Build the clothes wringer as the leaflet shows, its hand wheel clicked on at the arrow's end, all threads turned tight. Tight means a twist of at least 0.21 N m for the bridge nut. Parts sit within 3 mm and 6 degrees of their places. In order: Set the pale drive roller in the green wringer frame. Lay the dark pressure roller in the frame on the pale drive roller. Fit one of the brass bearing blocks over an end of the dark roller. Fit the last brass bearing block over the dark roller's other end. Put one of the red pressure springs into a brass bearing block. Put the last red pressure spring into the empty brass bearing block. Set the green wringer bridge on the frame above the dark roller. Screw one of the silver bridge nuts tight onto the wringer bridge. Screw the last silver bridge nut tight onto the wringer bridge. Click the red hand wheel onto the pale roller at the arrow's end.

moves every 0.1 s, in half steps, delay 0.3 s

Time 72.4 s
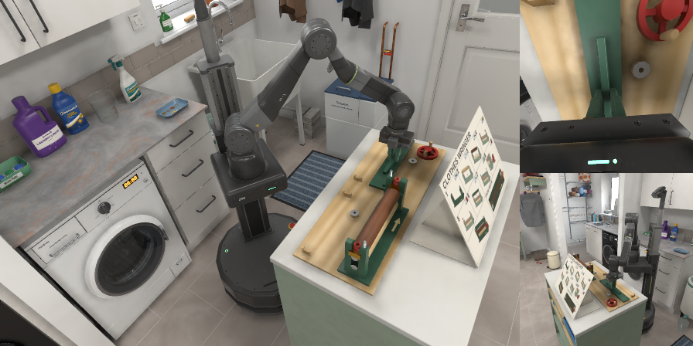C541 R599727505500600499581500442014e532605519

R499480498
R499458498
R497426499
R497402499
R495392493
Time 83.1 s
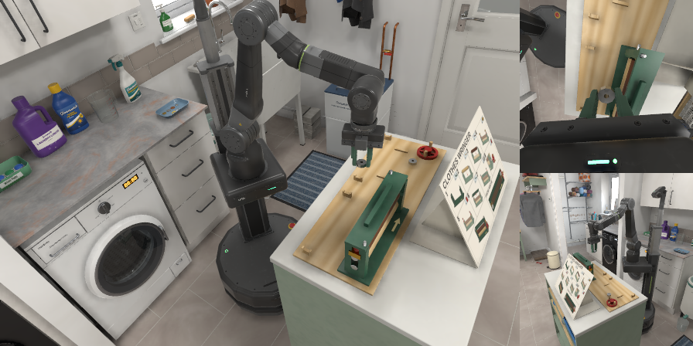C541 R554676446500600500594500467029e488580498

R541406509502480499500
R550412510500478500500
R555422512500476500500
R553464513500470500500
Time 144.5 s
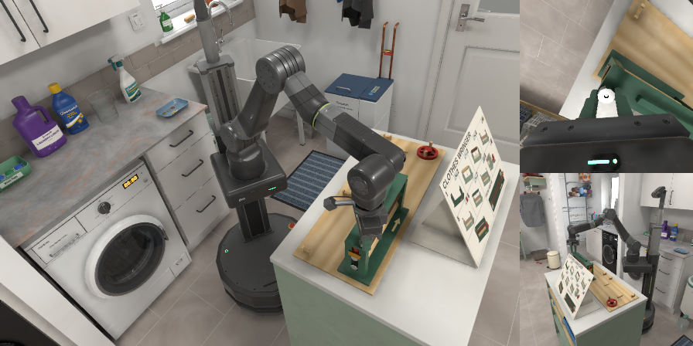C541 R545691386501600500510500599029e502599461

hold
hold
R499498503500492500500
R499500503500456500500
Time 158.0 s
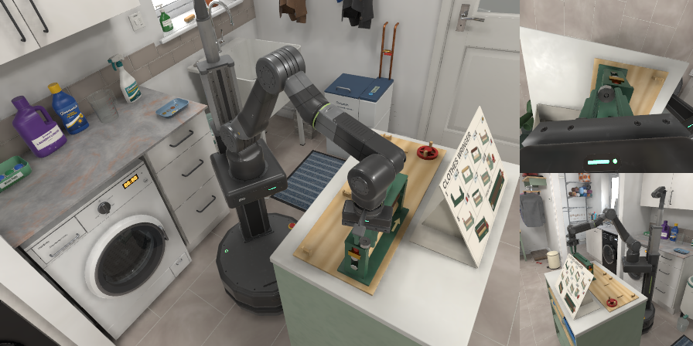C541 R545691386500600500410500544029e502600461

R496496502500608500500
R496496502500608500500
R496496502500608500500
R496496502502602499500
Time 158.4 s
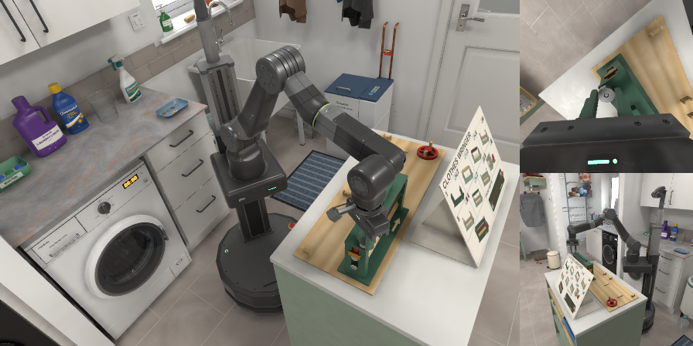C541 R545691386501600500471500596029e502600461

R498496501500564500500
hold
R498498501500506500500
hold
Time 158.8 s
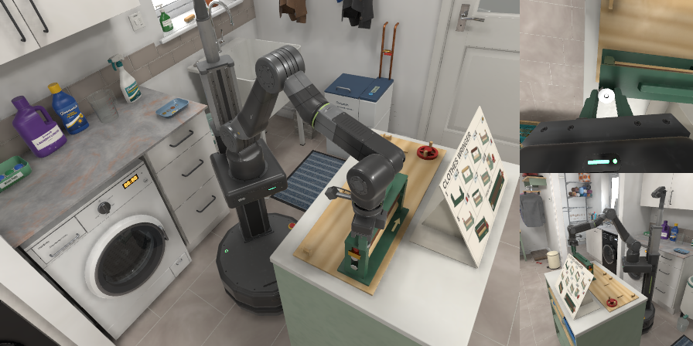C541 R545691386501600500549500587028e501599461

R498498501500502500516
hold
hold
hold
hold
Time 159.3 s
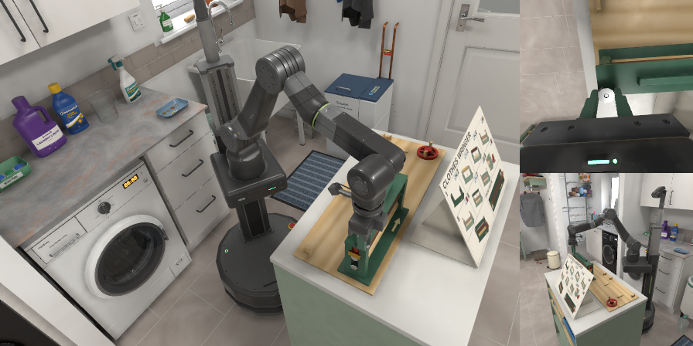C541 R545691386500600500556500583028e502600461

hold
R497478503500500500540
R500458504500496500540
R507450517501482502531
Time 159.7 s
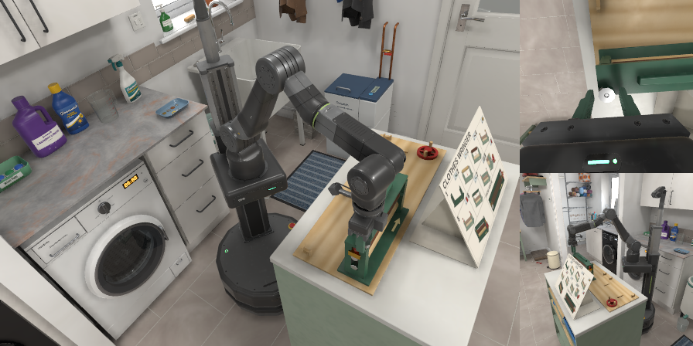C541 R545691386500600500557500582044e502600461

R517452530502470504500
R526462543500464504500
R534474555500464504500
R537484563500464506500
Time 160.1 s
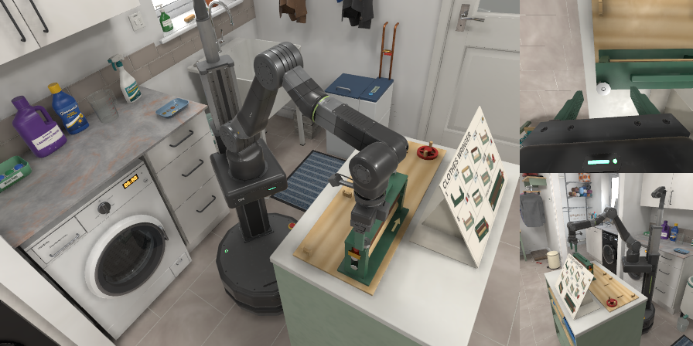C541 R546683388499600500549500587084e501598463

R540492566500464506500
R544496570500464504500
R546500574500464504500
R547504576500464504500
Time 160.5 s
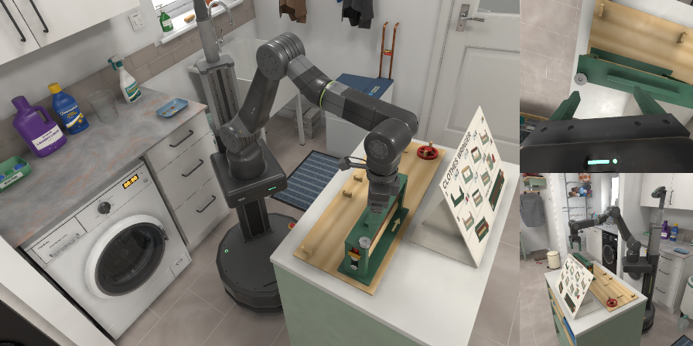C541 R553678398496600500527501596096e503595471

R549506577500462504500
R550506579500462504500
R550508579500464504500
R548508580500464506500
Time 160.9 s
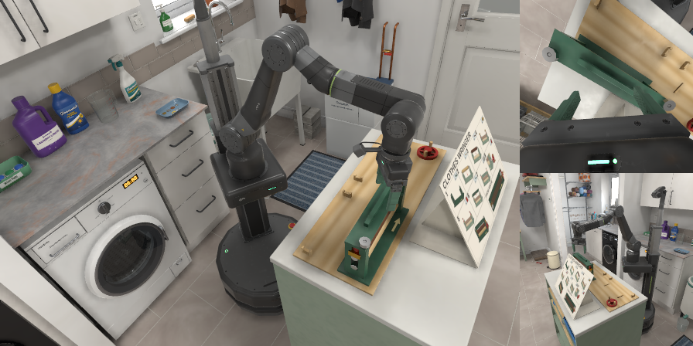C541 R564678414492600498499502600096e506593479

R548508580500464506500
R550508579502464504500
R550508579502464504500
R550510579500464504500
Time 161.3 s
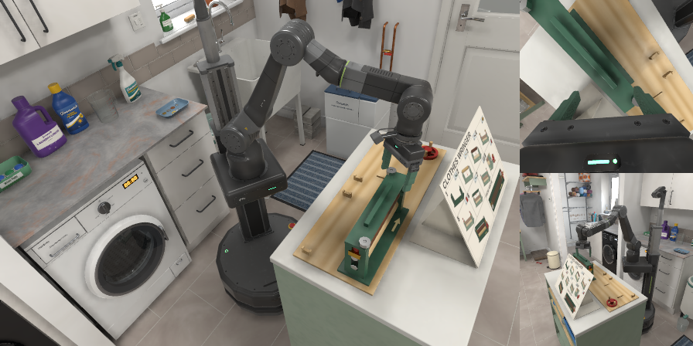C541 R577681434488599494467502594096e512593487

R550510579497464503500
R552508578496464502500
R552508578496464502500
R552508578496464502500
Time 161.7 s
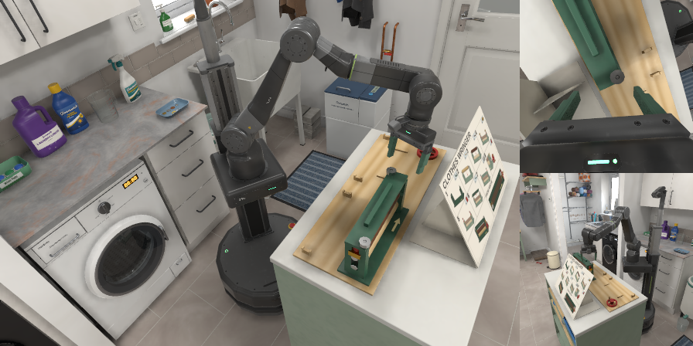C541 R589683451487599490442500581096e518595495

R551508576496464502500
R551508576496464502500
R552510578496464502500
R554510577496464500500
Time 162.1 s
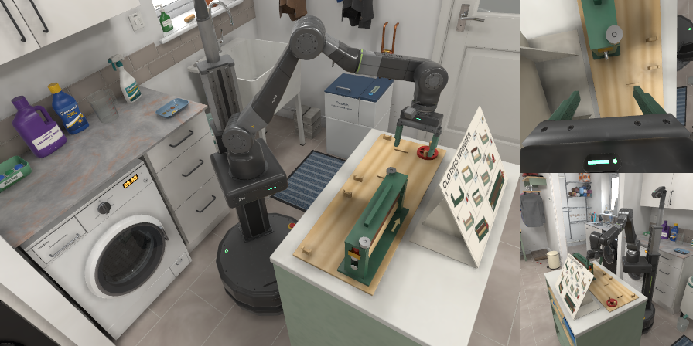C541 R601685468489598483421501562096e523598504

R550510574494464500500
R549514573494464502500
R548518569496464502500
R544524564496464502500
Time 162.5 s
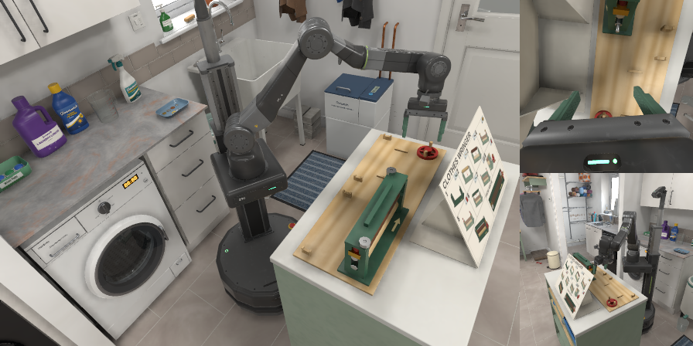C541 R611687483492597478409502541096e530602514

R540526559496462500500
R538534556496462500500
R536540550496464500500
R533546543496464500500
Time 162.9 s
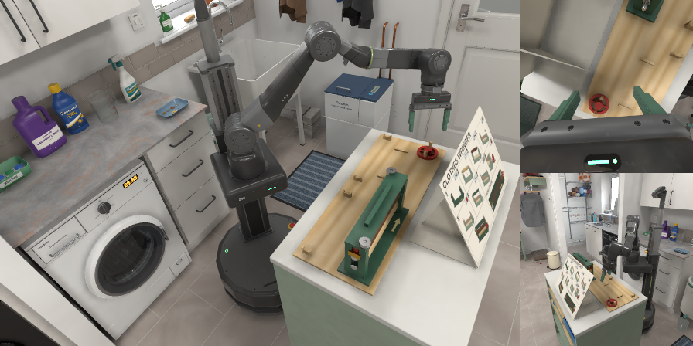C541 R624692500498596472401501510096e536609522

R525552535496464500500
R518560527496464500500
R514562518497468499500
R506552510497476499500
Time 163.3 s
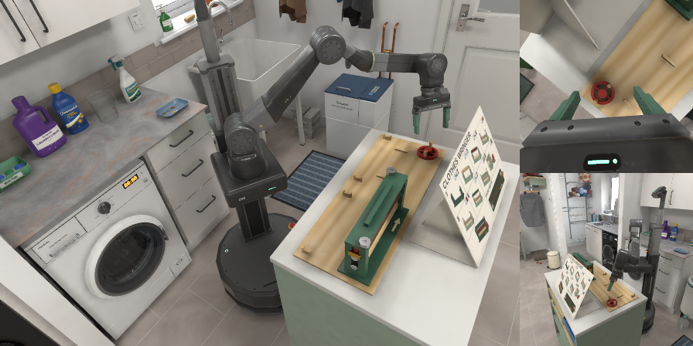C541 R631701510505595469401501485096e540615529

R502536504497484499500
R500518500499490498500
hold
R497498499
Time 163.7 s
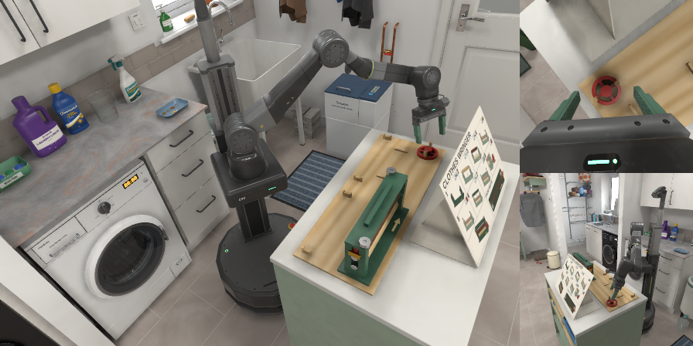C541 R635714515513594468408500461096e543620532

hold
hold
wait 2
R498500496
hold
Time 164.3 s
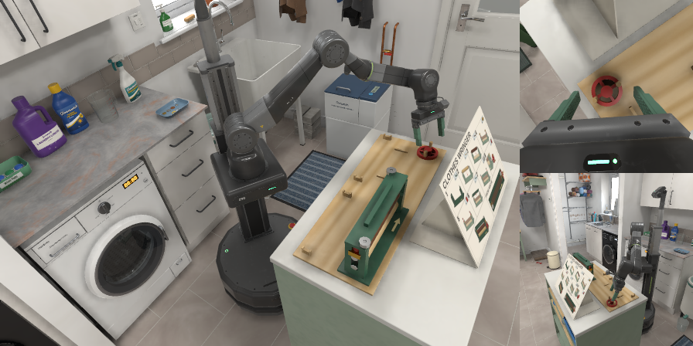C541 R635716515514594469409500458096e543620532

hold
R498498501
hold
R498506501
R498520501
R498540501
R500556500
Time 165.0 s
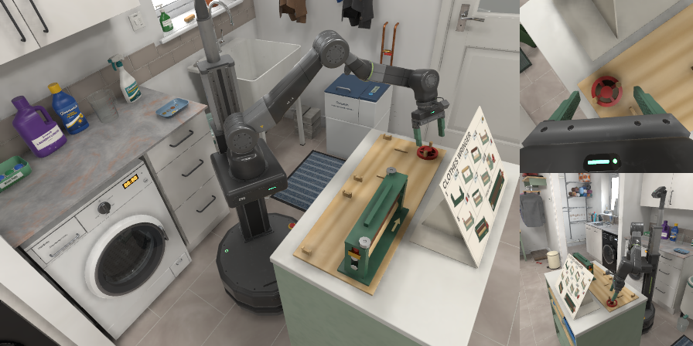C541 R635716514514594469409500458096e543620532

R498554501
R498540501
R497522499
R497510499500502500500
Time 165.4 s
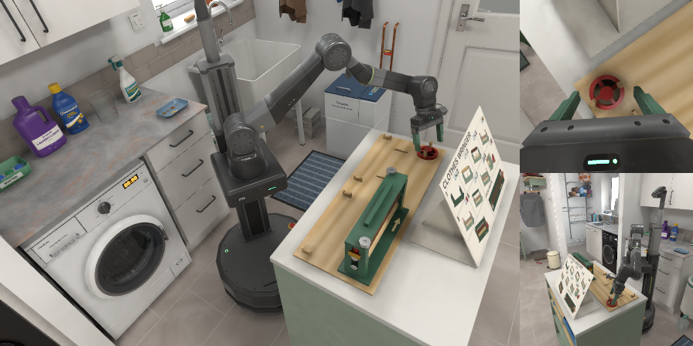C541 R635725515514594469409500459096e546624532

hold
hold
R499498498500500500460
R499498498500500500460
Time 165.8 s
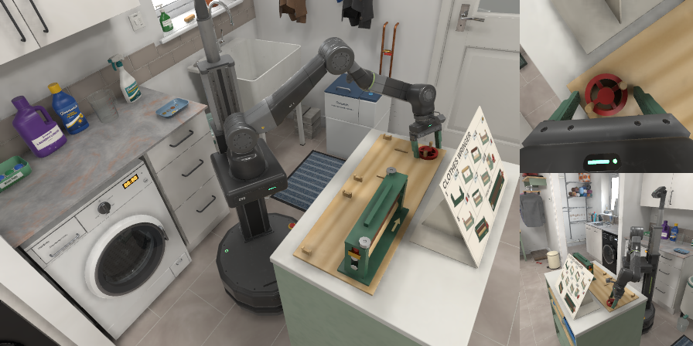C541 R635731515514594469409500459096e548628533

R498500501500500500460
hold
R497498499
R499498498500498500460
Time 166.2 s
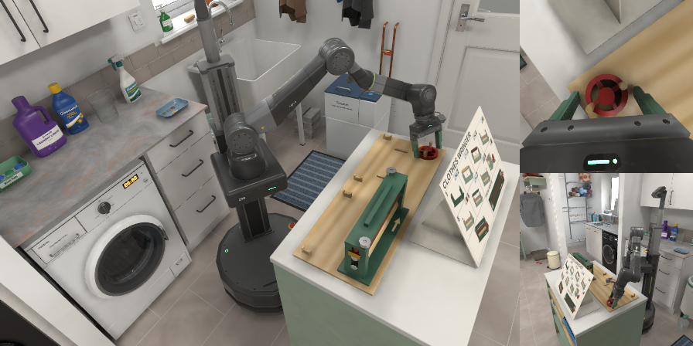C541 R635731515514594469409500459096e548628533

R499498498500500500490
R497498499500500500490
R497498499500500500490
hold
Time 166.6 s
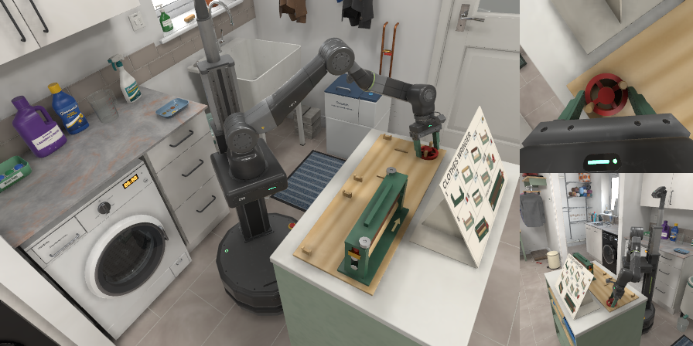C541 R635731515514594469409500459075e548628533

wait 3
R498482501502498499500
R497466499503496501500
R494464496508486508500
R489474494511478515500
R484480487510474520500
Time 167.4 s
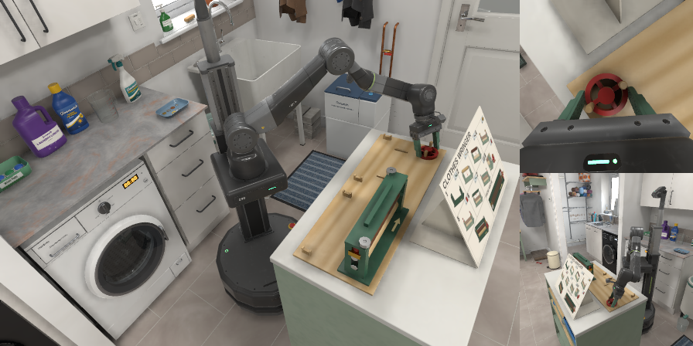C541 R635730515514594469409500458075e548627533

R481484484509472522500
R477488481509474522500
R476490478507474523500
R474492474505474524500
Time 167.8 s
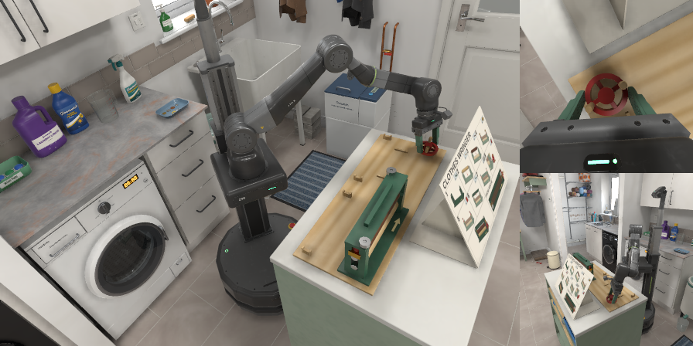C541 R633725514510597476415495448075e546624529

R475492476504474526500
R474492474504474526500
R473494472504474524500
R471494471504474524500
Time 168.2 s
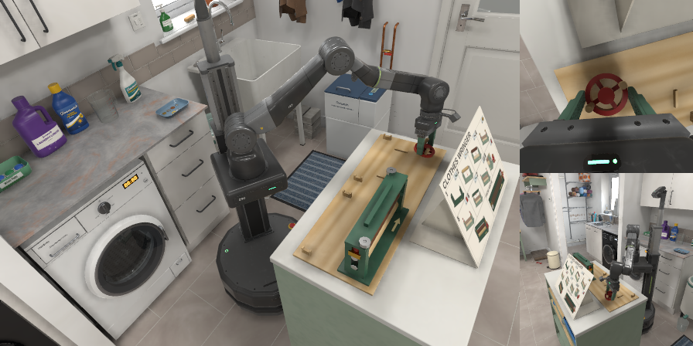C541 R628722509495598483431485429075e547624525

R471494471503474527500
R473494470503476527500
R472496468502476525500
R472496468502474525500
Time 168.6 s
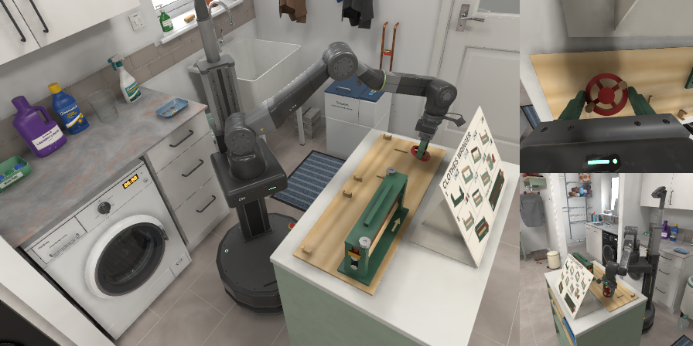C541 R622721503479596484451475416075e550628522

R472494468500474526500
R471496467500474526500
R471496467502474525500
R471496467502476525500
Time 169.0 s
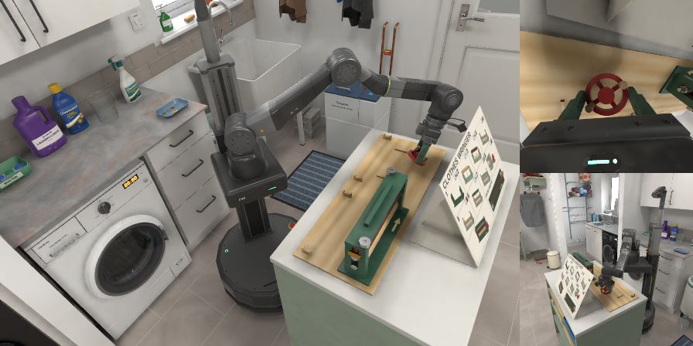C541 R617720497466592481471470409075e552633519

R472496468500476526500
R472496468500474526500
R471496467500474526500
R473496466500474526500
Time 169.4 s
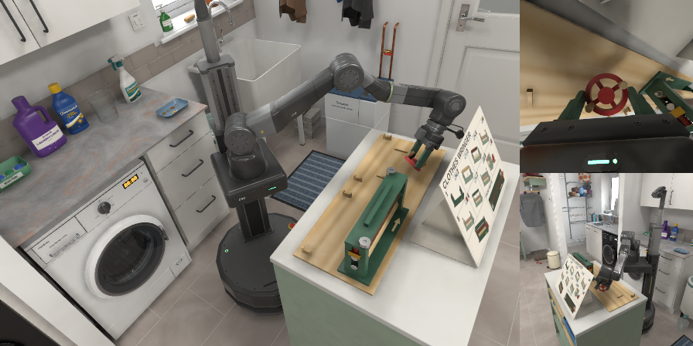C541 R611720488452583473499468405075e554636518

R473496466500474526500
R473496466500474526500
R475494467498474527500
R475496467498474527500
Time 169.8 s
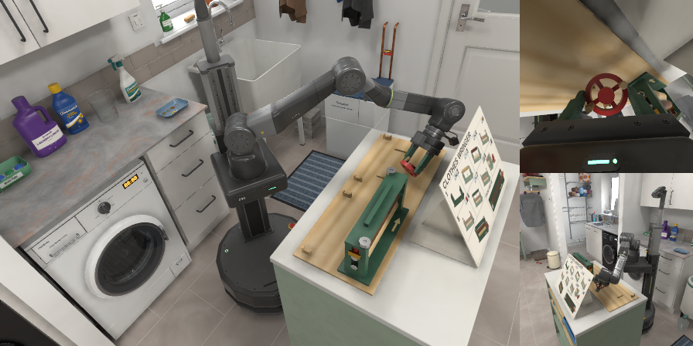C541 R605719481442573462524471407075e556639517

R476498469500474526500
R476498469500474526500
R478498468497474525500
R478498468497474525500
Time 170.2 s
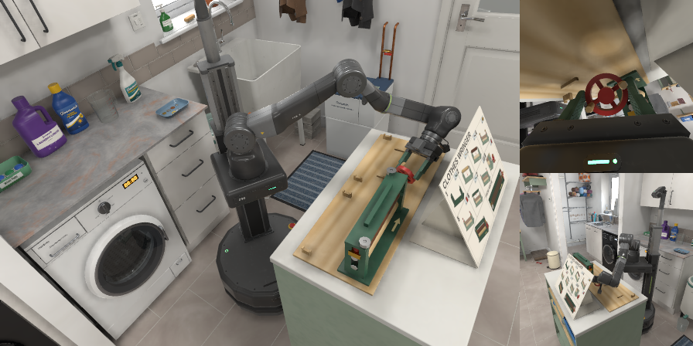C541 R600719473438560450548478415075e556641516

R479500470497474525500
R482502473497474523500
R486504476496476521500
R489504485495482515500
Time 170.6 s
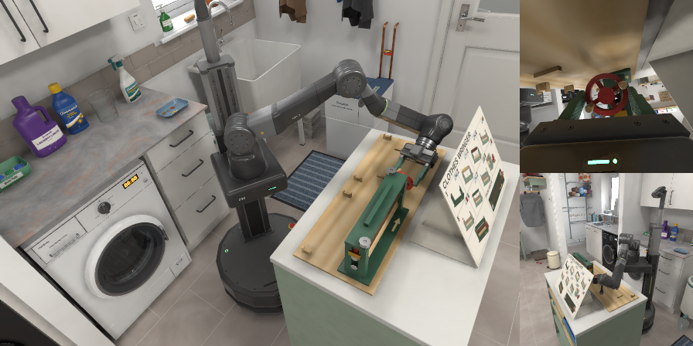C541 R595719466438547437567489426075e556640515

R494504492495488509500
R497502497497492503500
hold
R498498501500500500500
